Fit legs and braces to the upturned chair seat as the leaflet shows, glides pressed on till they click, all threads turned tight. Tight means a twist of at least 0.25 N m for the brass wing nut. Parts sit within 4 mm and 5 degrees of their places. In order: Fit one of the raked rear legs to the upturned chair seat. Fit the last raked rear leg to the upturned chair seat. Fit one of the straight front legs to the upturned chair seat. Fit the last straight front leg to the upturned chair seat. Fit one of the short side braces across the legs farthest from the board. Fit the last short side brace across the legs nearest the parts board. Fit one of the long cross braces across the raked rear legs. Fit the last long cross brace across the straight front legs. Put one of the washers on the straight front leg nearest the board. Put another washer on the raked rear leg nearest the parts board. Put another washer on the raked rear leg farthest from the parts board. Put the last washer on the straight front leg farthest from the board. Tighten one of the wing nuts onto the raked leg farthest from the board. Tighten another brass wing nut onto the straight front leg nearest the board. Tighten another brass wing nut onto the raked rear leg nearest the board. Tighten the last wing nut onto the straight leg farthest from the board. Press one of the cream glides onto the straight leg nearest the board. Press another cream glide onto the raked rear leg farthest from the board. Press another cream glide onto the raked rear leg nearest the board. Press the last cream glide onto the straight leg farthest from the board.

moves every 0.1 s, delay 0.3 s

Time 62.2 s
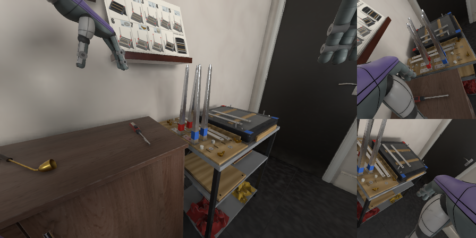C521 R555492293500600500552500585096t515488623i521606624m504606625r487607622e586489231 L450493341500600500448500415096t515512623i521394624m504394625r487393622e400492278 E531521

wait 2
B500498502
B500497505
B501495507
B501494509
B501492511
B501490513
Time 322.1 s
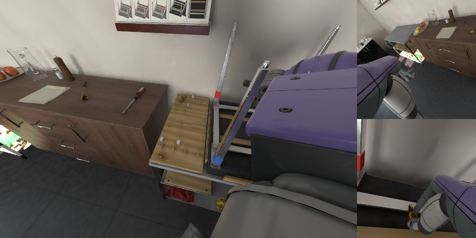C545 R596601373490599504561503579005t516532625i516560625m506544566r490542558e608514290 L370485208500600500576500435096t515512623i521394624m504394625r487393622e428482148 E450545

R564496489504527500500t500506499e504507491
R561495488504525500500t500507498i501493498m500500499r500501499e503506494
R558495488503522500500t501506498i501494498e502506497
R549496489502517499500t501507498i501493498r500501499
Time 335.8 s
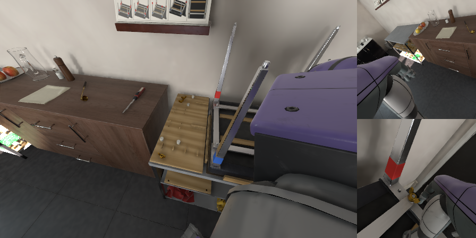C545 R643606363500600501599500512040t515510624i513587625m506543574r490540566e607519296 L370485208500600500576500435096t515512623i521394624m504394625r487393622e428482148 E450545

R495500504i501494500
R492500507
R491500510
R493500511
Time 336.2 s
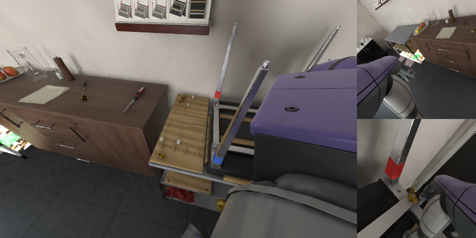C545 R643606363500600501599500512038t515510624i515583625m506543574r490540566e607519296 L370485208500600500576500435096t515512623i521394624m504394625r487393622e428482148 E450545

R496500513
R498500514i503495500
R498500511
hold
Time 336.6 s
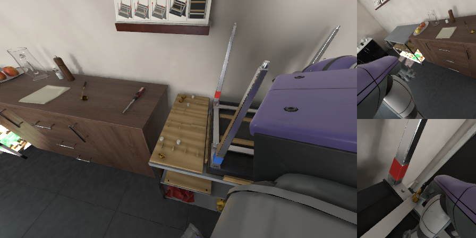C545 R641606366500600500599500511038t515510624i513583625m506543574r490540566e606520298 L370485208500600500576500435096t515512623i521394624m504394625r487393622e428482149 E450545

Ri504499501
Ri505499501
R497501507i505500501
R499501511
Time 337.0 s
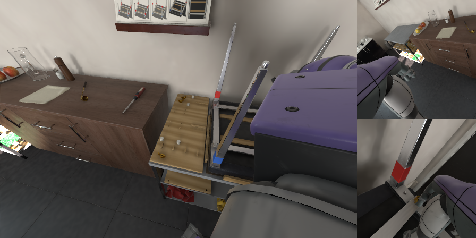C545 R641606368500600500600500510036t515510624i513580625m506543574r490540566e605521301 L370485208500600500576500435096t515512623i521394624m504394625r487393622e428482149 E450545

R500501514i506500501
R502501516i506502501
R502501517i507504501
R502501515i507507500
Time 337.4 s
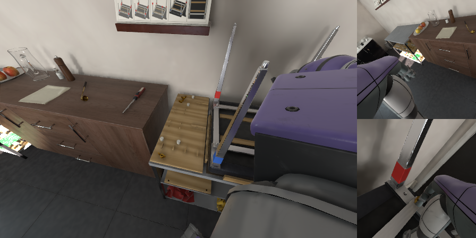C545 R642606369500600500600500509036t515510624i513579625m506543574r490540566e605521301 L370485208500600500576500435096t515512623i521394624m504394625r487393622e428482149 E450545

Ri507509500
Ri507511500
Ri507513501
Ri508515501
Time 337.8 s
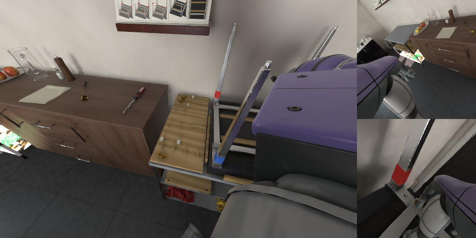C545 R643606371500600500600500509034t515510624i514575625m506543574r490540566e603522304 L370485208500600500576500435096t515512623i521394624m504394625r487393622e428482149 E450545

Ri508516501
Ri508517500
Ri508518500
Ri508519500
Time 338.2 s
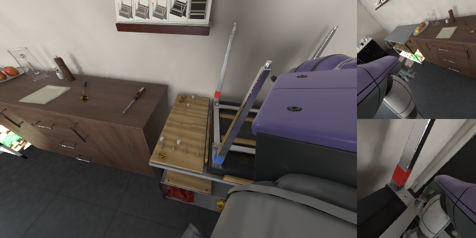C545 R643606372500600500600500509034t515510624i515576625m506543574r490540566e603522304 L370485208500600500576500435096t515512623i521394624m504394625r487393622e428482149 E450545

Ri508520500
Ri508521499
Ri509522499
Ri509523498
Rt500501500i507517500
